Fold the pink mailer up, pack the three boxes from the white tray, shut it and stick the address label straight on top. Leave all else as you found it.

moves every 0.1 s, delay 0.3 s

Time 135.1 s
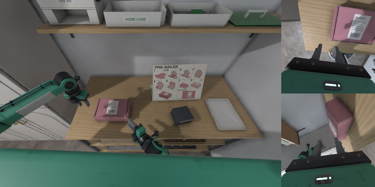C552 R484656319439521576498596472040e590648218 L413642342500600500600500492040e353592271 E502552

R501500498 L501500498
hold
hold
hold
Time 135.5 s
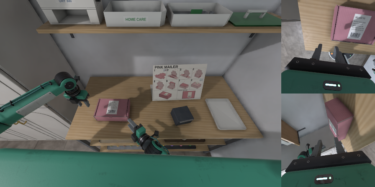C552 R484655319439521576498596472040e590648218 L413642342500600500600500492040e353592271 E502552

hold
hold
hold
hold
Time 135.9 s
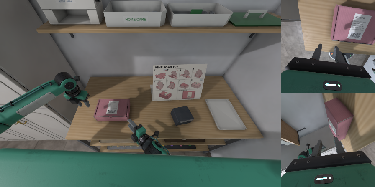C552 R484656319439521576498596472040e589648218 L413643341500600500600500492040e353592271 E502552

hold
hold
hold
hold
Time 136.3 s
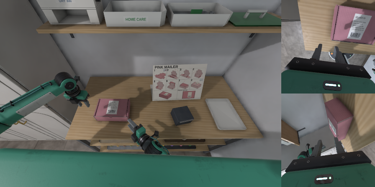C552 R484656319439521576498596472040e589648218 L413643341500600500600500492040e353592271 E502552

done
